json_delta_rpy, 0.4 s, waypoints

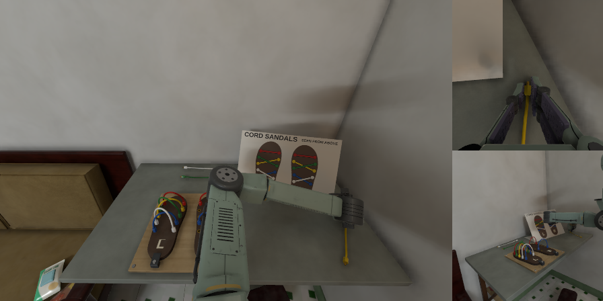R 700 -440 27, 49 -48 -73, -35 -87 34, 12. Base. Camera 245 6 609, 84 6 -54, 7 -100 0

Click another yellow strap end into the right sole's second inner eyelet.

{"arm": {"position": {"x": -7.6, "y": 120.2, "z": 66.7}, "rotation": {"roll": -4.8, "pitch": 20.4, "yaw": 16.4}, "grip": 0.00}, "base": {"forward": -0.2, "left": 0.0, "turn_left": 0.0}}
